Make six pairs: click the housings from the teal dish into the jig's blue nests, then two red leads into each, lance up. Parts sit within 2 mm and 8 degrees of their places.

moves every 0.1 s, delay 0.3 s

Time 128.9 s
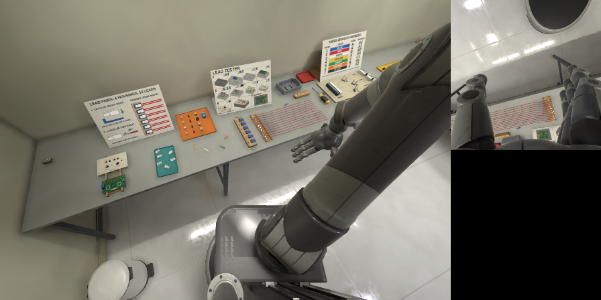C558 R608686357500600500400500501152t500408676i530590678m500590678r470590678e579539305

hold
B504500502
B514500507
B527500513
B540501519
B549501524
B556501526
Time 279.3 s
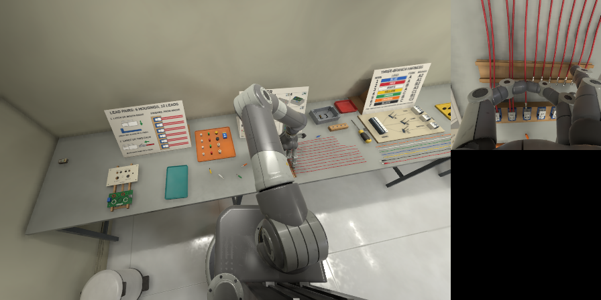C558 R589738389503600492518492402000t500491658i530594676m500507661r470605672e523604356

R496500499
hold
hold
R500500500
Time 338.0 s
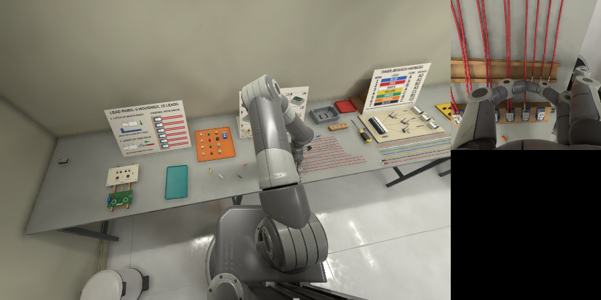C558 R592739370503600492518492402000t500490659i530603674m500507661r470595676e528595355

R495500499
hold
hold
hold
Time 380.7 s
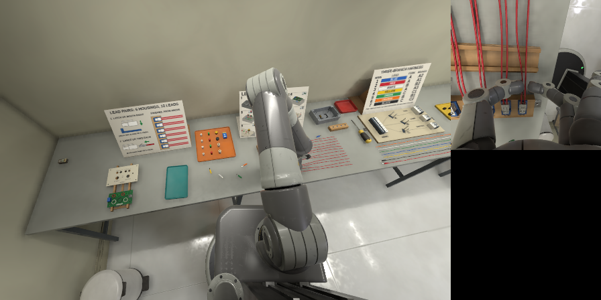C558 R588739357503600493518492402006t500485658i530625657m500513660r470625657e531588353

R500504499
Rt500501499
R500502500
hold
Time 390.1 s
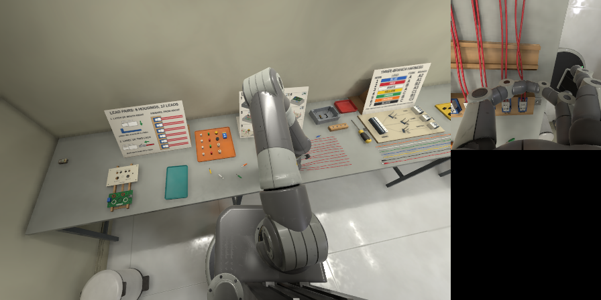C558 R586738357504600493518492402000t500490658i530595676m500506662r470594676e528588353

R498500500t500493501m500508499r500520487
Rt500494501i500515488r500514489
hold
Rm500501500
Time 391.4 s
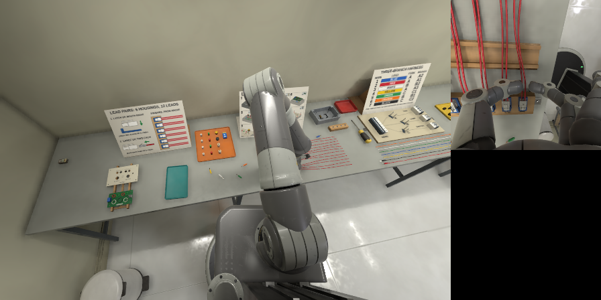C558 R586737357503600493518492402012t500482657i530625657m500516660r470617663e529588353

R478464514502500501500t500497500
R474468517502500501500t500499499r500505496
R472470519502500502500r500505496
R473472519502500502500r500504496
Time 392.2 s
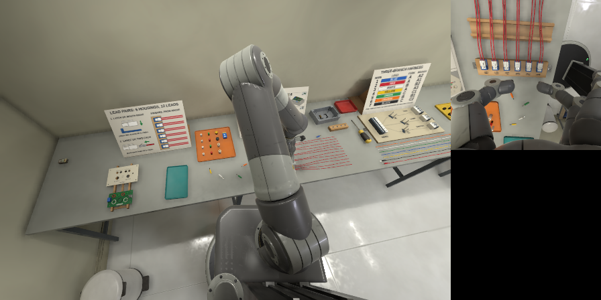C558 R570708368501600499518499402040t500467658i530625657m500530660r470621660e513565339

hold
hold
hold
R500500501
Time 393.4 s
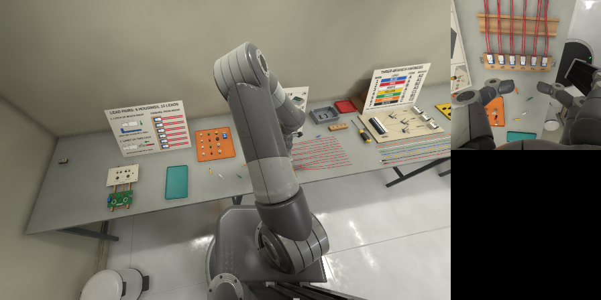C558 R566705370500600500518500402040t500467658i530625657m500530660r470621660e510562336

hold
hold
hold
hold
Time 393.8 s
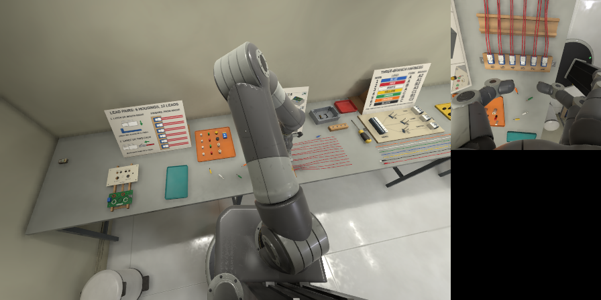C558 R566705370500600500518500402040t500467658i530625657m500530660r470621660e510562336

done
